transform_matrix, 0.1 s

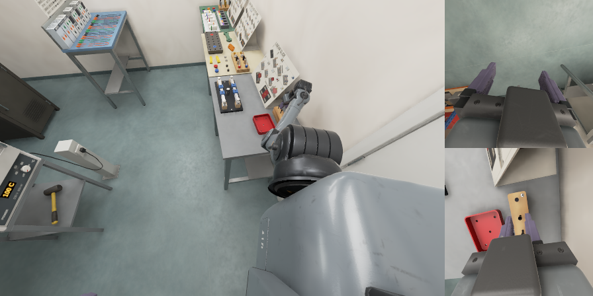R -61 -856 967, 12 -32 -94, -93 -37 1, 27. L 579 275 968, 0 0 -100, 0 -100 0, 94. Base. Head -77 60. Camera 175 -65 1673, 11 -49 -87, -98 -22 0
right matrix: 0.348 -0.930 0.121 -0.061 -0.874 -0.368 -0.318 -0.856 0.340 0.005 -0.940 0.967; gripper: 0.027
left matrix: 1.000 0.000 0.000 0.579 0.000 -1.000 0.000 0.275 0.000 0.000 -1.000 0.968; gripper: 0.094
base: 0.000 0.000 0.000
head: -1.350 1.050

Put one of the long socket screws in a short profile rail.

right matrix: 0.348 -0.930 0.120 -0.062 -0.874 -0.368 -0.318 -0.856 0.340 0.006 -0.941 0.963
left matrix: 1.000 0.000 0.000 0.579 0.000 -1.000 0.000 0.275 0.000 0.000 -1.000 0.969
head: -1.349 1.051
